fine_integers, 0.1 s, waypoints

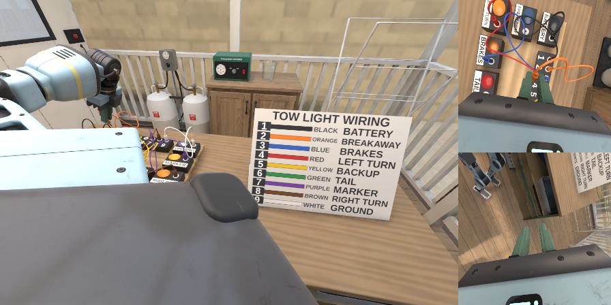R 421 -347 1113, 10 57 -81, 57 63 52, 21. L 1 837 1028, -31 25 -92, 62 78 0, 12. Base. Head 63 39. Camera 136 76 1358, 35 69 -63, 89 -45 0
42130,-34696,111291,-9231,-27567,-9227,2113,101,83674,102761,-9004,-25922,-1952,1212,0,0,0,11009,6817

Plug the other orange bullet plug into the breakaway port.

42148,-34695,111267,-9377,-27539,-9233,2113,-3407,84794,102094,-8628,-24803,-2447,50,-26,23,2,10987,6814
